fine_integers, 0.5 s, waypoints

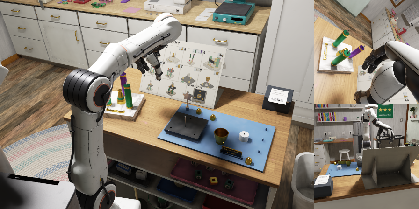R 625 -68 1019, 19 -7 -98, 58 81 5, 66, tips 21 16 177, 34 104 178, 9 103 178, -14 57 94, -30 56 84. Base. Camera -438 -347 1650, 78 19 -59, 20 -98 -5
62496,-6815,101937,9105,27916,-129,6639,2126,1572,17680,3369,10380,17811,884,10302,17807,-1412,5711,9394,-3018,5554,8445,0,0,0

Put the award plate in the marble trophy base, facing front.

62764,-11905,101447,14300,28154,-398,3482,2124,3769,17684,3370,9240,17814,883,9228,17811,-1417,5712,9397,-2969,5555,8421,-64,-12,-1
